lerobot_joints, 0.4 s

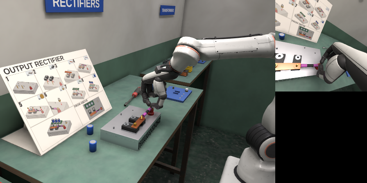R joints -31 -14 112 -55 75 45, 503 150 77, 1 0 -100, 91 -42 1, 0, tips 24 53 154, 26 78 157, 9 63 90, -14 59 81, -31 59 73. Torso joints 256. Base. Camera 155 950 476, 43 -83 -36, -87 -48 6
{"j1.pos": -30.9, "j2.pos": -14.5, "j3.pos": 111.5, "j4.pos": -54.9, "j5.pos": 75.3, "j6.pos": 44.9, "grip.pos": 0, "thumb_x.pos": 24.4, "thumb_y.pos": 52.9, "thumb_z.pos": 154.4, "index_x.pos": 26.0, "index_y.pos": 78.4, "index_z.pos": 156.8, "middle_x.pos": 9.2, "middle_y.pos": 62.6, "middle_z.pos": 89.7, "ring_x.pos": -14.4, "ring_y.pos": 59.2, "ring_z.pos": 80.5, "little_x.pos": -31.0, "little_y.pos": 59.2, "little_z.pos": 72.5, "t1.pos": 256.3, "forward.pos": 0.0, "left.pos": 0.0, "turn_left.pos": 0.0}

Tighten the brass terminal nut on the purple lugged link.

{"j1.pos": -33.9, "j2.pos": -10.6, "j3.pos": 108.2, "j4.pos": -62.0, "j5.pos": 86.1, "j6.pos": 54.6, "grip.pos": 0, "thumb_x.pos": 24.4, "thumb_y.pos": 51.9, "thumb_z.pos": 154.4, "index_x.pos": 25.9, "index_y.pos": 80.6, "index_z.pos": 156.8, "middle_x.pos": 9.2, "middle_y.pos": 62.6, "middle_z.pos": 90.7, "ring_x.pos": -14.4, "ring_y.pos": 58.2, "ring_z.pos": 80.5, "little_x.pos": -31.0, "little_y.pos": 59.2, "little_z.pos": 73.6, "t1.pos": 256.2, "forward.pos": 0.0, "left.pos": 0.0, "turn_left.pos": 0.0}
